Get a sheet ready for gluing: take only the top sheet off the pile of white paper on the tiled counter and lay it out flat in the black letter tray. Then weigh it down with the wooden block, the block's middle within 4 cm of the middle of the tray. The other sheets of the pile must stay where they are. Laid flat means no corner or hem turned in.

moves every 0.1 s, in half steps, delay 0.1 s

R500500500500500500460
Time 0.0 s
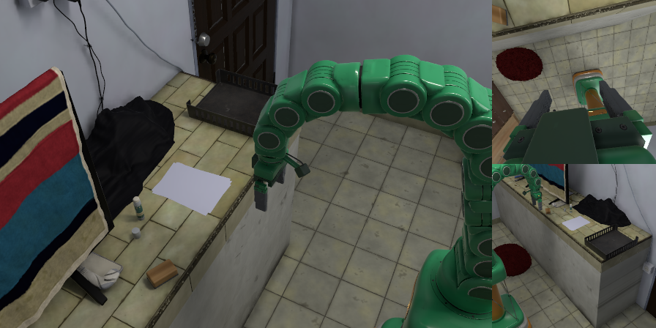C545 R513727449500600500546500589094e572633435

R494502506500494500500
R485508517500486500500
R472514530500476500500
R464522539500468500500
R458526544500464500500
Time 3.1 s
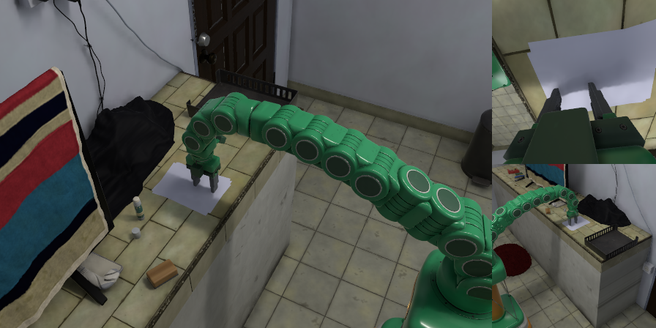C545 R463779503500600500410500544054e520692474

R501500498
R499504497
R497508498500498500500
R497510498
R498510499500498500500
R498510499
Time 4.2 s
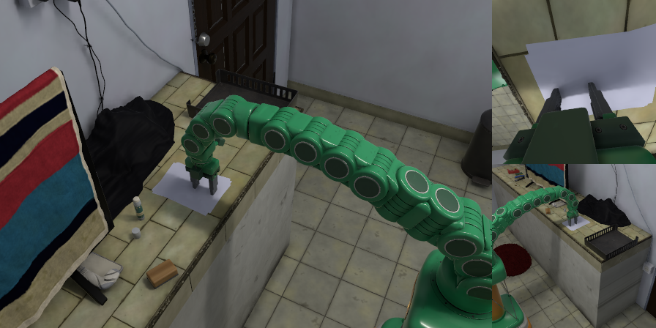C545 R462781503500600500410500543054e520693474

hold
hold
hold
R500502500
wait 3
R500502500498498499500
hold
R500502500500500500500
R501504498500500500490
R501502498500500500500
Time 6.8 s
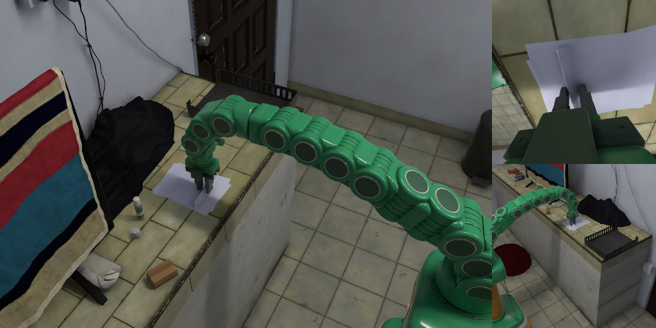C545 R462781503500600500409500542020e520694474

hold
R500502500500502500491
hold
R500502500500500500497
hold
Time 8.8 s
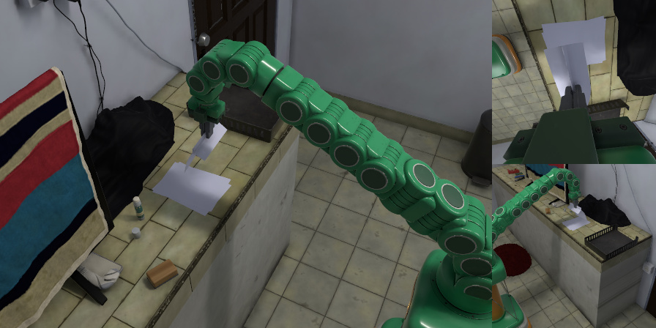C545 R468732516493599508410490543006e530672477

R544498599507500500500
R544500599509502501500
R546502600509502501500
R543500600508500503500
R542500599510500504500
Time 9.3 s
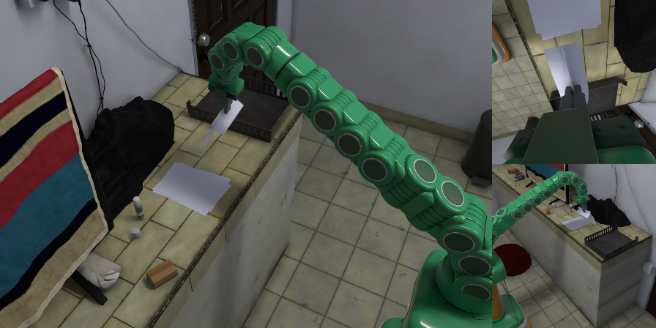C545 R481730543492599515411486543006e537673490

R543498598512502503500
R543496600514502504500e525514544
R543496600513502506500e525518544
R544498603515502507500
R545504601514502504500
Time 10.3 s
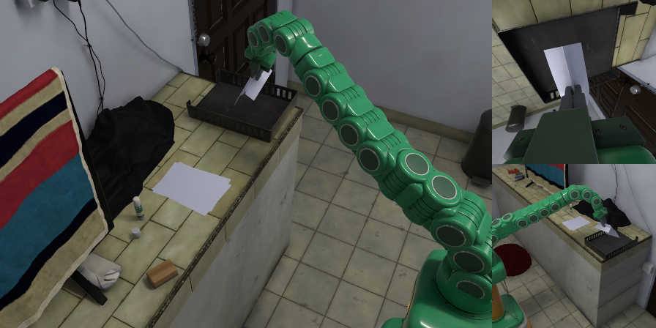C545 R505737593489593534412474541006e550688516

R518604497492502490500e495534508
R512608484489500491500
R510600480488500490500
R507592478488500490500
R505580484488500490500
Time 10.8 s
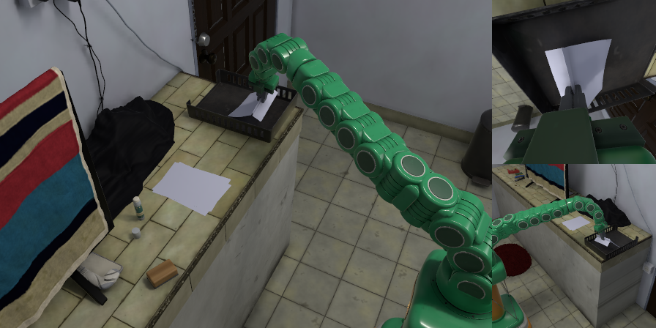C545 R509763593497597526411486543006e549698520

R505560489488500490500
R504544493488500490500
R504528498491500492500
R500516496492500495500
R500508496
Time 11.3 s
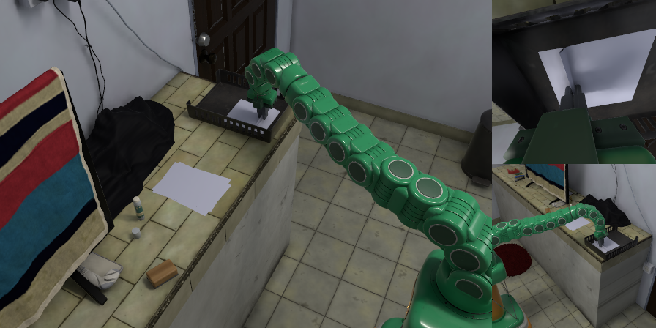C545 R510778591506599516410498544006e545715525

hold
hold
hold
R502502501
R502504501
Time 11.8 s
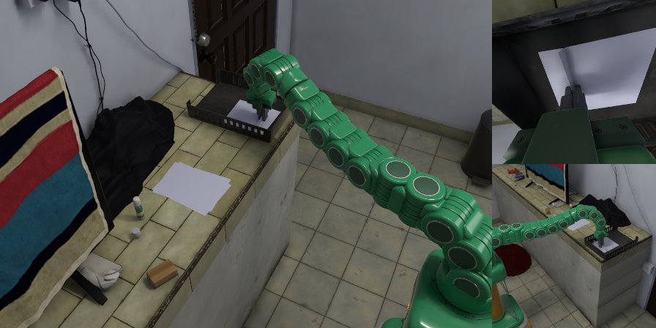C545 R510779590507599513410500544006e545720527

R501506503
hold
R501506503501500498515
hold
hold
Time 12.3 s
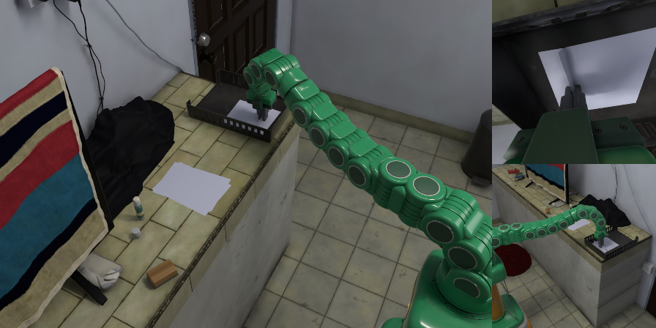C545 R510779590507599514410501544019e545720527

hold
R500508500500500500514
hold
hold
R497506501
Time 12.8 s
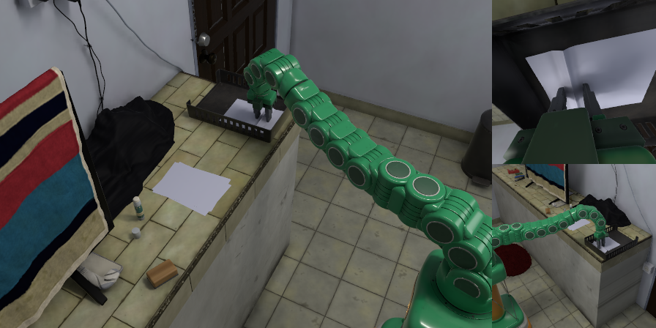C545 R511779590507599513410500544034e545720527

R499506502500500500515
hold
R500508500
hold
R500506500501500498515
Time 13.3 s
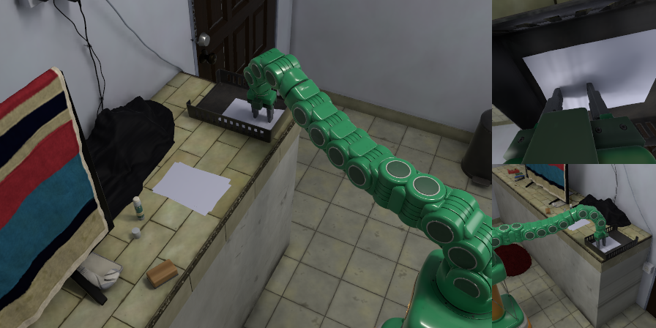C545 R510779590507599513410500544048e545720527

hold
hold
R500508500
R500508500500500500515
hold
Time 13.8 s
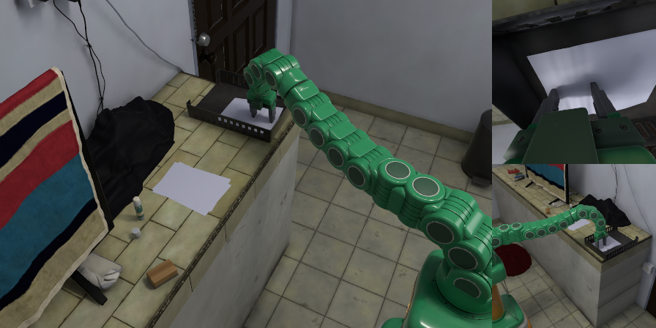C545 R510779590507599514410500544063e545720527

hold
hold
hold
hold
R499490502502500501500e504468498
R499470502503500502500e512434496
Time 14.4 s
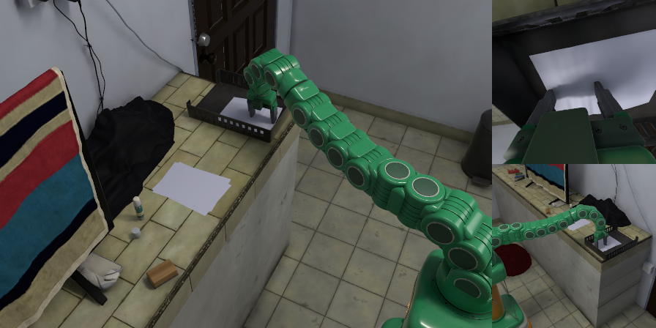C545 R510779590507599514410500544077e544720527

R498446499503502507500e519418493
R493422496504506512500
R488416478503506511500
R479414454499506509500
R472440428492506505503
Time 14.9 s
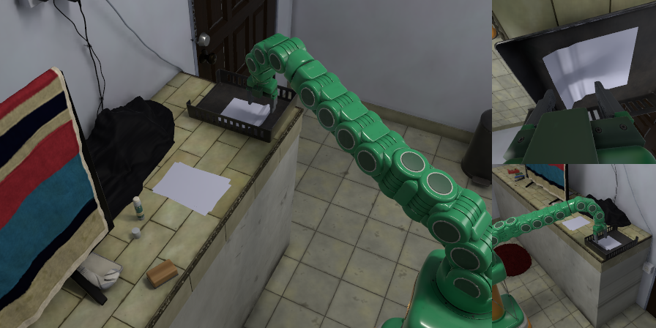C545 R508761585500599516412492548078e549696521

R464460411487506501500
R463486401483506497500
R462494396483506497500
R460498395487506499500
R458498398492506502500
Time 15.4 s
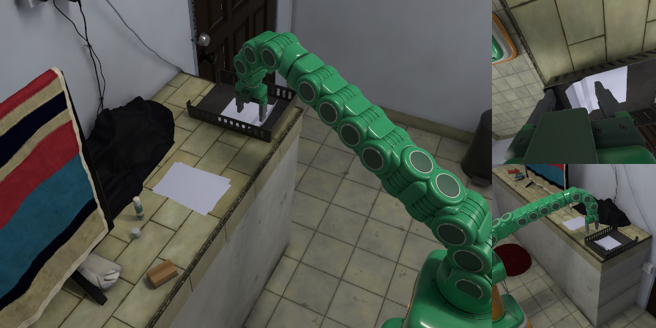C545 R497755560500600505415497553081e544685509

R460502397492506505500
R459498399494508506500
R459500399492508505500
R458500398492506505500
R458494401492506505500
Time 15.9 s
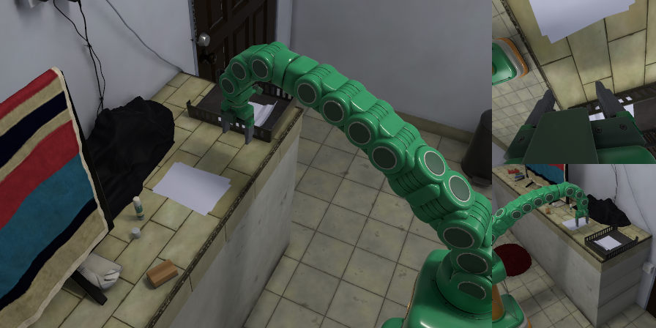C545 R487756536496600499419497558081e542677497

R461498400492506505500
R459500399492506505500
R458498401494506506500
R458498398494506506500
R459498399492506505500
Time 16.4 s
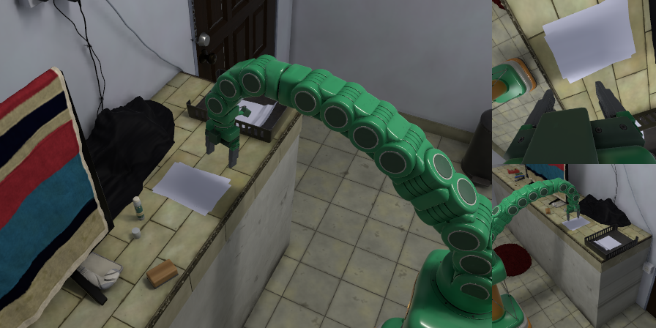C545 R475755509492599494422497563081e538671483

R458498401492506505500
R460500402494506506500
R458500398494506506500
R459500399492506505500
R461500400492506505500
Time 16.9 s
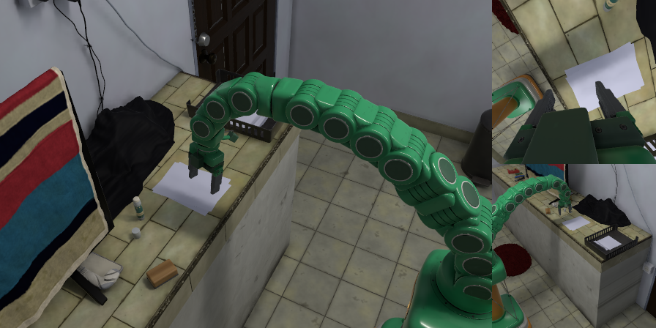C545 R464755482487599490426497567081e533669468

R461500400492506505500
R458498401494508506500
R457498400493508507500
R459498399493506507500
R460498402492506505500
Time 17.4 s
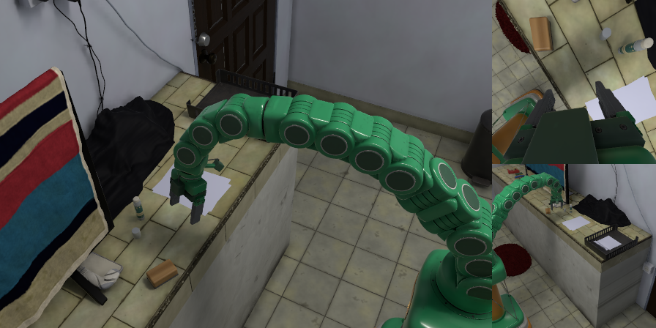C545 R452755455481597485431498572081e528669453

R459500399492506505500
R460504402494506506500
R462520403494506506500
R464536411492506505500
R475550437492506505500
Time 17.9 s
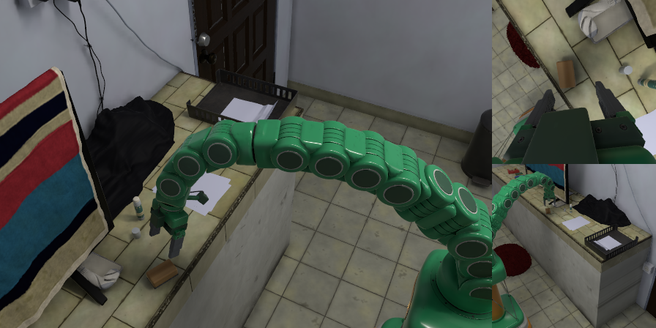C545 R441758429476595481435499576081e522673438

R486554465494506506500
R494542487
R498526499
R499514502
hold
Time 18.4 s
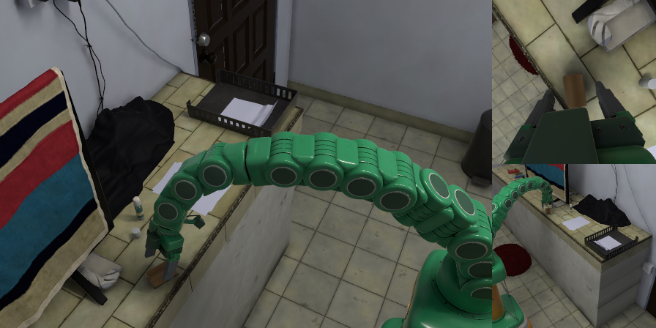C545 R438769422473594478438500578081e518680433

hold
R502498501
hold
hold
R498512499
R499524497
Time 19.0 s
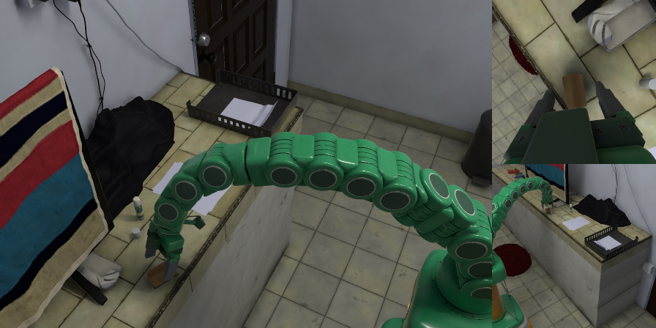C545 R438769423473594478438500578081e518680433

R498534496500502500500
R498538496
R499532497500502500500
R501520498
R501510498
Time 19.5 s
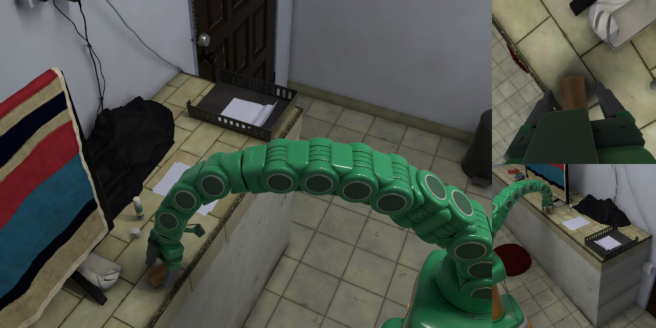C545 R437778422472594479439500579081e516685432

hold
R500500500500500500460
R500498500500500500460
R500500500500500500460
R500500500500500500460
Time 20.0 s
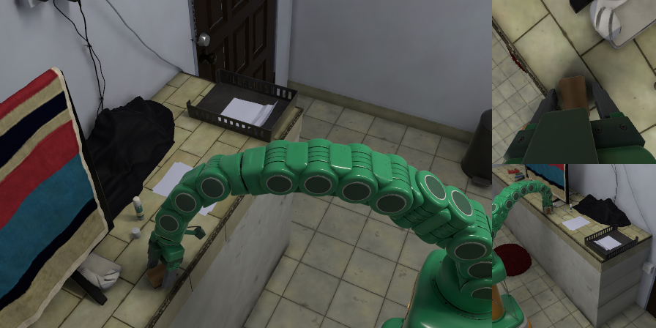C545 R437778422472594479439500579061e516685432

R500500500500500500460
R500500500500500500490
R500500500500500500490
R500500500500500500490
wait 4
R500482500
R500462500500502500500
R500442500500508500500
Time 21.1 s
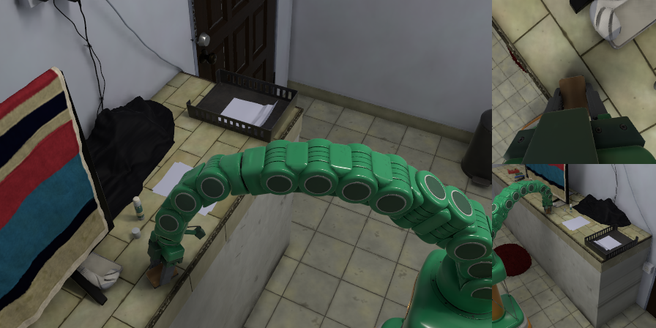C545 R437777422472594479439500579044e516685432

R501430506500516500500
R507416523500520500500
R515410545500520500500
R523428569500520500500
R532458588500520500500
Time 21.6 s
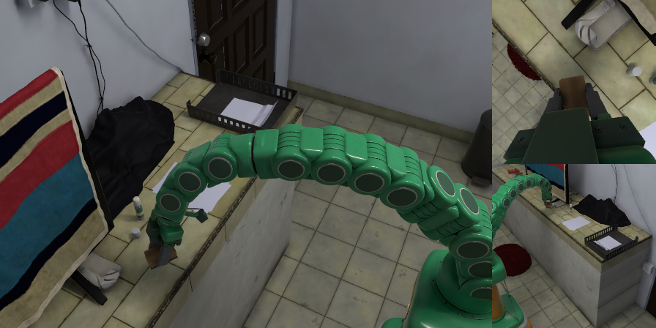C545 R440756428469594483452500588044e525670435

R536482601500520500500
R537492606500520500500
R537496606501520498500
R540500605501520498500
R540502605501520498500
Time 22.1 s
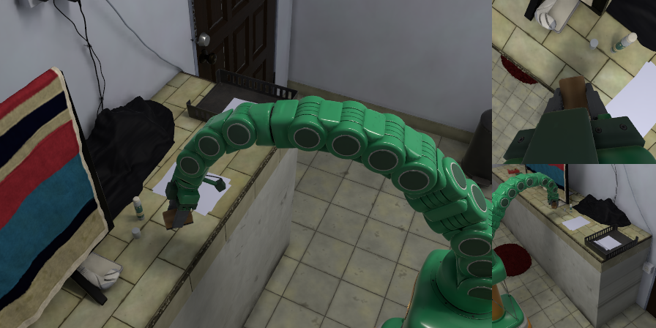C545 R449752452467594488467500594044e532665447

R540500603500518500500
R538496604500520500500
R538496604500520500500
R538498604501520498500
R538500604501520498500
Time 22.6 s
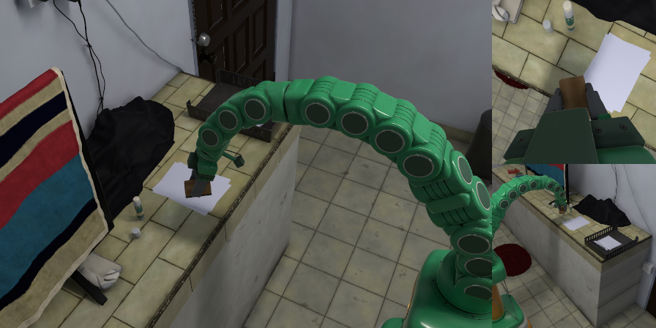C545 R461752483465594495487501599044e543662466

R540500605502520501500
R540498605502520501500
R538498604500520500500
R540500605501520498500
R538500604501520498500
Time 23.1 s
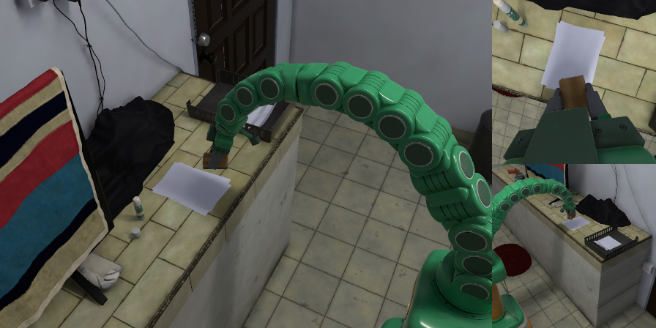C545 R471752508465594501503501600044e549663479

R538498604502520501500
R542498606502520501500
R542500602500520500500
R540502603501520498500
R538502604501520498500
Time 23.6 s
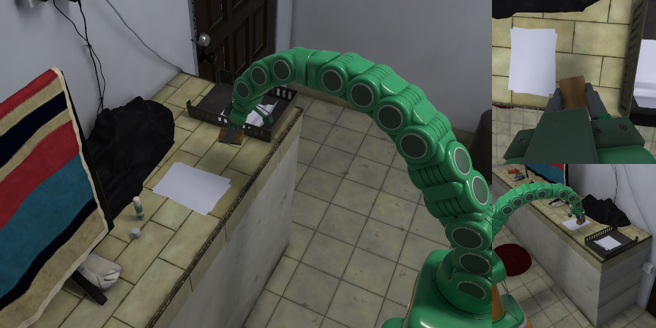C545 R484752539466594508523500597044e557667497

R538500604500520500500
R541500604502520501500
R540498603502520501500
R541500604500520500500
R538506602
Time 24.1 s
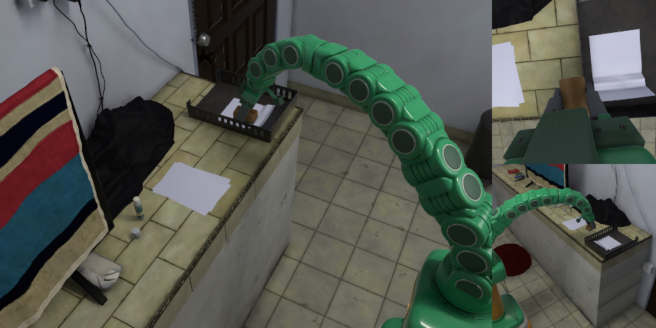C545 R494752564468594513539500592044e561672509

R539508600503504499500
R535526588
R527540569
R521548546
R512552522
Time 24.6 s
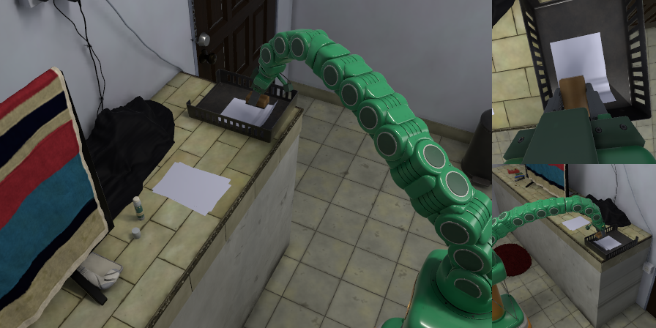C545 R504759589469594515544500590044e563688525

R505536508
R502524501
R500510500
R500502500
hold
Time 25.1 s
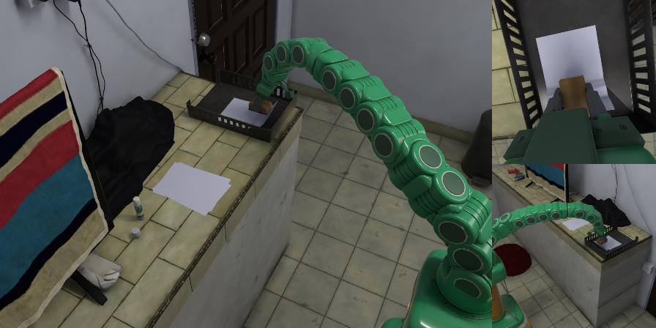C545 R505766591469594515544500590044e563691526

hold
R496508502
R492518505
R493524503
R500526500
R504526498
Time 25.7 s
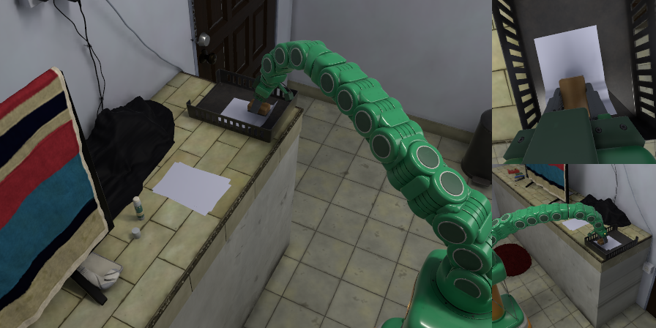C545 R504770592469594516544500590044e562694527

R507522497
R508518495
R507516497
R506512499
R504508498
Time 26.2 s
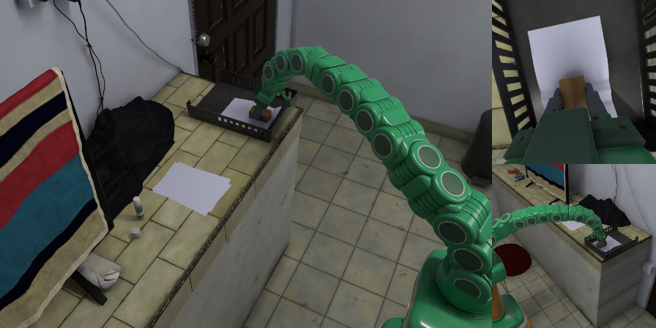C545 R505775591469594515544500590044e563695527

R503506499
R501504498
hold
hold
R500500500
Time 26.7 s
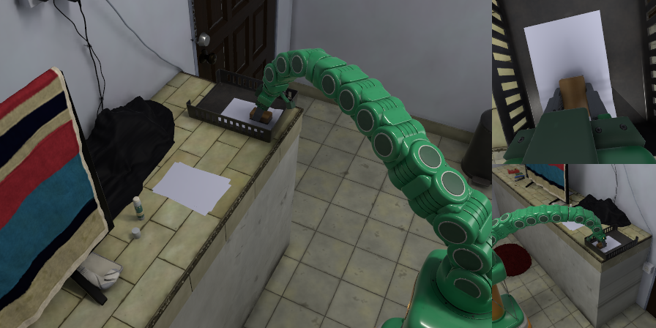C545 R506777591469594516544500590044e564695527

hold
hold
R500500500500500500513
hold
hold
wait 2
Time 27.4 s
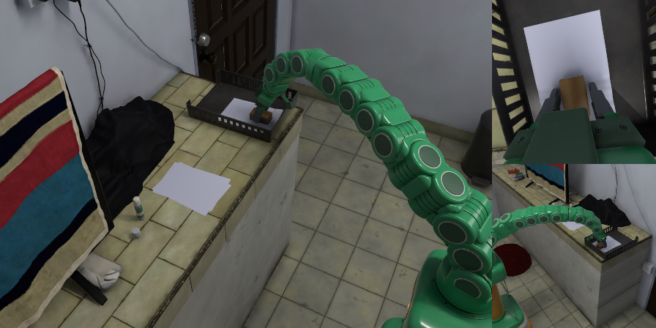C545 R506777591469594516544500590057e564695527

R500502500
R500508500
R501510498
R501508498
hold
hold
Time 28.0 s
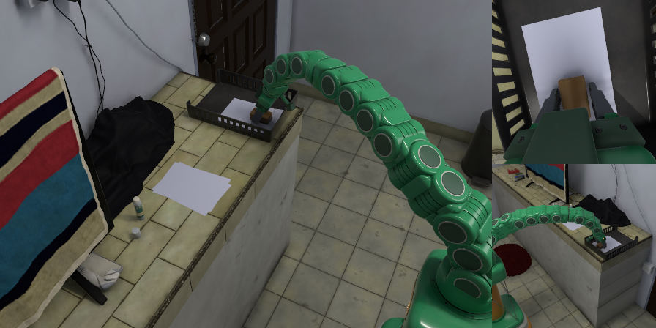C545 R506779591469594515544500590057e564696527

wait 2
R500502500497500501500
R499504502
R495504504
R487504509
R480504513
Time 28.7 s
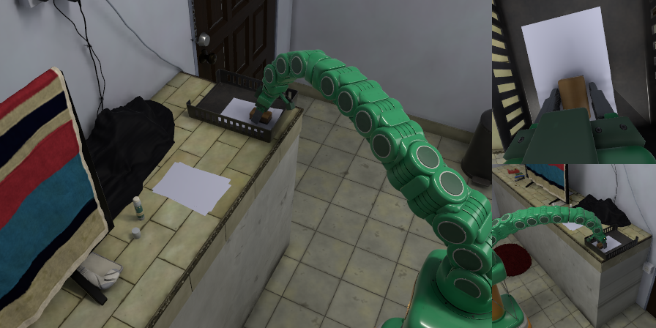C545 R505779591469594514544501590057e563697528

R473504516
R469504519501500503500
R467504522
R465504525501500506500
R467502522
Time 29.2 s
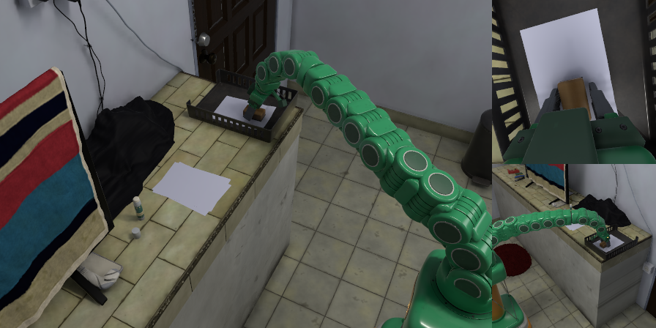C545 R497779597467593515544501590057e556709531

R471504520502500504500
R476504516502500504500
R480502513
R489502507
hold
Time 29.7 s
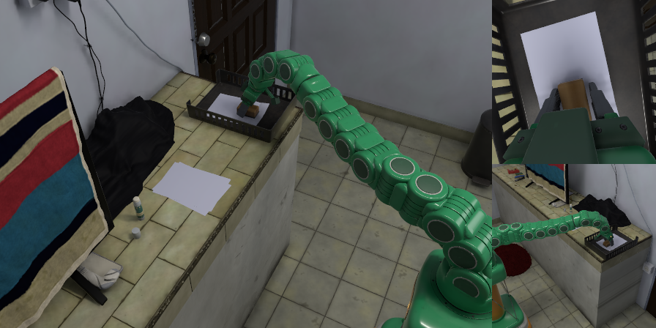C545 R492779601466593516544500590057e554721534

hold
R499502502
hold
hold
R499502502499500502500
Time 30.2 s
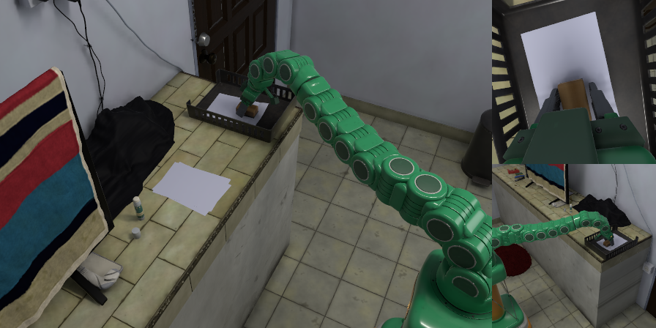C545 R492779601466592516544501590057e554723535

R501496498
R507486497
R512468496500500500537
R520448494e512428484
R521434485
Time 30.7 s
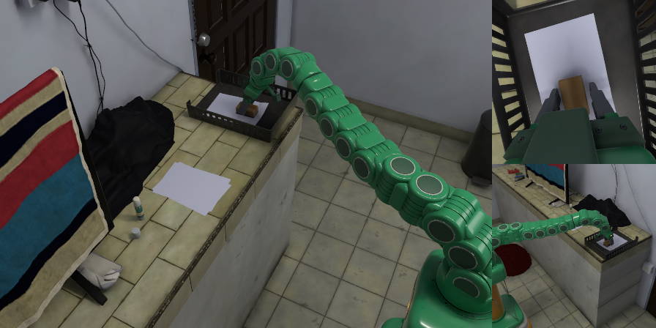C545 R494774601465592516544501590065e555719534

R527430479501500498500
R531434477
R530438471e523420467
R528446466e524426465
R527454458e525430464
